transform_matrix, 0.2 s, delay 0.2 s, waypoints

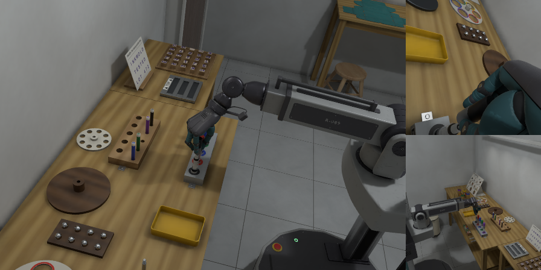R 639 -26 150, 0 0 -100, 81 58 0, 14, tips 15 34 121, 23 63 123, 5 63 123, -8 28 64, -17 31 56. Camera 711 992 1021, -6 -78 -62, -99 -3 13
matrix: -0.582 0.813 -0.001 0.639 0.813 0.582 -0.004 -0.026 -0.003 -0.003 -1.000 0.150; gripper: 0.014; thumb: 0.015 0.034 0.121; index: 0.023 0.063 0.123; middle: 0.005 0.063 0.123; ring: -0.008 0.028 0.064; little: -0.017 0.031 0.056

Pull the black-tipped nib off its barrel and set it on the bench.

matrix: -0.591 0.807 -0.002 0.647 0.807 0.591 -0.003 0.005 -0.001 -0.003 -1.000 0.142; gripper: 0.001; thumb: 0.017 0.051 0.114; index: 0.023 0.053 0.121; middle: 0.006 0.054 0.119; ring: -0.008 0.028 0.063; little: -0.016 0.031 0.057
